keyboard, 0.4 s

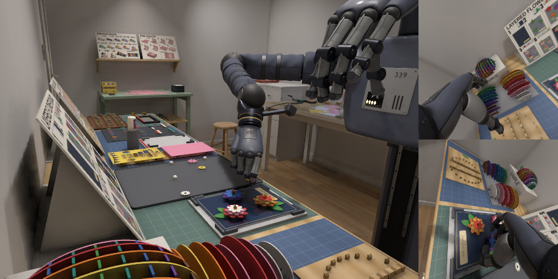R 113 288 667, 0 100 0, -16 0 -99, 22, tips 17 21 106, 17 73 107, 6 43 74, -10 41 65, -22 39 59. L 178 30 369, 0 100 0, 88 0 48, 96, tips 15 12 123, 21 -106 124, 4 -106 125, -13 -107 122, -28 -104 102. Base. Camera 345, 0 26 96, 100 -2 0

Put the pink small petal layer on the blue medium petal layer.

R> a35 r1 w60 e16
